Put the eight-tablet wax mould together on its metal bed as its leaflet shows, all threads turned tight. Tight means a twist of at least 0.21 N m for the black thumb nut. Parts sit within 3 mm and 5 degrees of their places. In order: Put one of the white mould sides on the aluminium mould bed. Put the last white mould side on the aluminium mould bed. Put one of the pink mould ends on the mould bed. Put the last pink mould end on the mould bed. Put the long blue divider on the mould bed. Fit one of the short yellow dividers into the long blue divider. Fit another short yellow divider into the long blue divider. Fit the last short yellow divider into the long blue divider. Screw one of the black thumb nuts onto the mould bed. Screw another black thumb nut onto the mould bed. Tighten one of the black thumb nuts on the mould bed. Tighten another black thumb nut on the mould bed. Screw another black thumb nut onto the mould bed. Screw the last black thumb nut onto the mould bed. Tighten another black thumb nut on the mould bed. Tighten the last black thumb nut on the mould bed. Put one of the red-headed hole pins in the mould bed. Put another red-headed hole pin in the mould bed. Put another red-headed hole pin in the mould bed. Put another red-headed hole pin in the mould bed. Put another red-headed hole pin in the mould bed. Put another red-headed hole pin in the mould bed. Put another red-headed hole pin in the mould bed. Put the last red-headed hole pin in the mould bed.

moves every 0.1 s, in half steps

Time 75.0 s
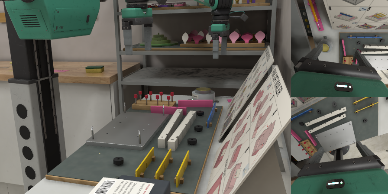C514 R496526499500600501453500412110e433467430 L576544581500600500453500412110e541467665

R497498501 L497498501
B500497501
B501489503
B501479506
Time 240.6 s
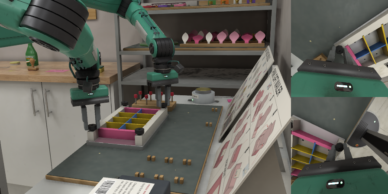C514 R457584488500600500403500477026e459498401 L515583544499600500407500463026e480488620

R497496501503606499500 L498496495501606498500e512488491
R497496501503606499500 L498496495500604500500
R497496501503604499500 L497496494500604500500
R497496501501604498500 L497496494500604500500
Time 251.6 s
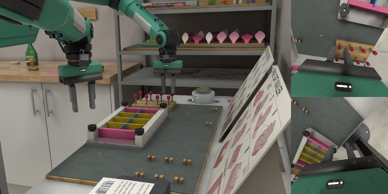C514 R456562468500600501416501445040e451485378 L521578570500600500405500530027e468478632

R496486482498434499500
R496486482498436499500
R497486480500436500500
R499486481500440500500
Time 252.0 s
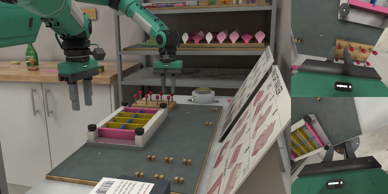C514 R456559464500600501452501412040e451477375 L521578570500600500405500530027e468478632

R496490486500456500500
R496492491500472500500
R497496496500486500500
hold
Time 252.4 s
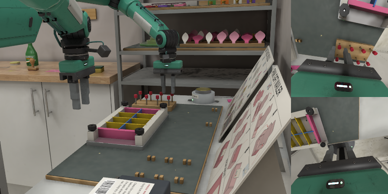C514 R456558463500600501469501405040e450474374 L521578570500600500405500530027e468478632

R498498499
R498498499500500500500
hold
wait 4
L498512499
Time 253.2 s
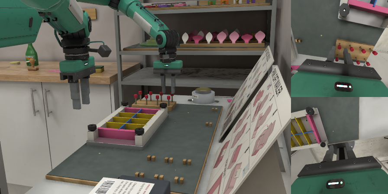C514 R456558463500600501469501405040e450474374 L522578570500600500405500530027e468478632

L498524499
L498526499
L497522501
hold
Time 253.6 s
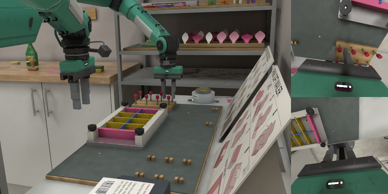C514 R456558463500600501469501405040e450474374 L522584571500600500405500530027e470480631

L496502498
hold
L496498498501500498484
hold
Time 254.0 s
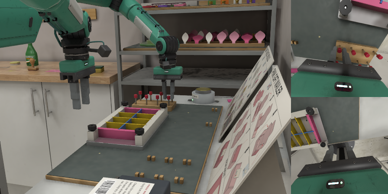C514 R456558463500600501469501405040e450474374 L521584570500600500405500530013e470480631

hold
hold
L498490499
L498478499
L497456496
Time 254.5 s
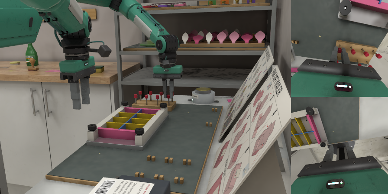C514 R456558463500600501469501405040e450474374 L522582570500600500405500530013e469479631

L495430493e489476512
L487422473e496472507
L474438438
L465464413
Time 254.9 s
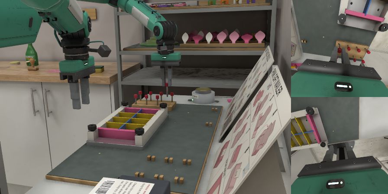C514 R456558463500600501469501405040e450474374 L519568564501600500405501530013e469475633

L460486401
L459496398
L459498398
L458498397e558512438
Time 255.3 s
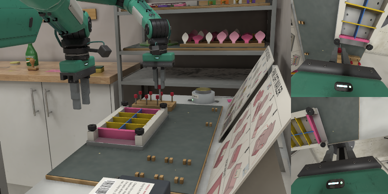C514 R456558462500600501469501405040e450474374 L511566542501600501405500530013e479478623

L458498397
L458498397
L458498397
L459498398
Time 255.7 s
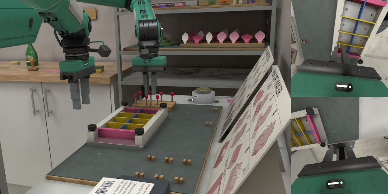C514 R456558463500600501469501405040e450474374 L502566520501600501405500530013e491482607

L459498398e547518409
L459504398497500501500e542518406
L459514403
L468532424
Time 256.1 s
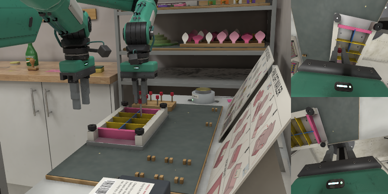C514 R456558462500600501469501405040e450474374 L494568498500600500405500530013e500487587

L482550454
L492552482
L495538497
R497498501 L497520501
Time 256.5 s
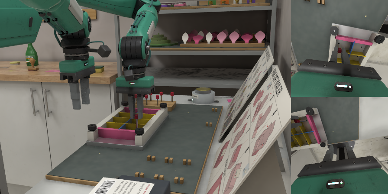C514 R456558462500600501469501405040e450474374 L492578492500600500405500530013e501494579

hold
hold
hold
hold
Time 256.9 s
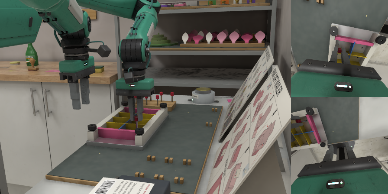C514 R456558462500600501469501405040e450474374 L492579492500600500405500530013e501495579

hold
L499498502
hold
L497498501
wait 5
L501504503
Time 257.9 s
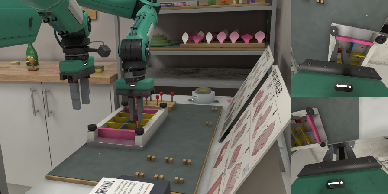C514 R456558462500600501469501405040e450474374 L492579492500600500405500530013e501495580

L503512504503500499500
L501514503
L498514499
L498514499500500500497
